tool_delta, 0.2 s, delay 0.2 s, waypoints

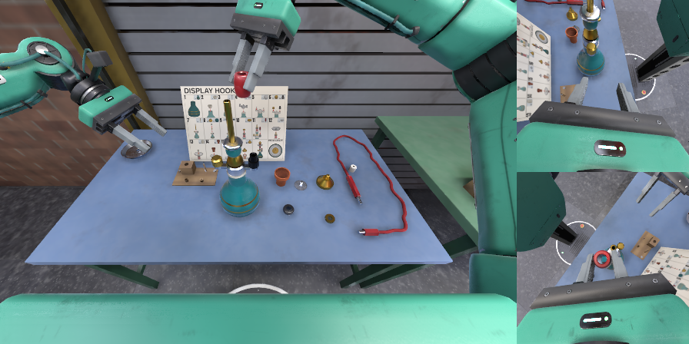R -30 128 347, -41 82 -41, -70 0 71, 32. L -260 262 344, 68 71 -19, -26 0 -96, 56. Base. Head 0 48. Camera 543, 0 75 67, 100 0 0

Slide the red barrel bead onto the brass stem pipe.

R517525518500499500468 L500500500500501500500 B500500500
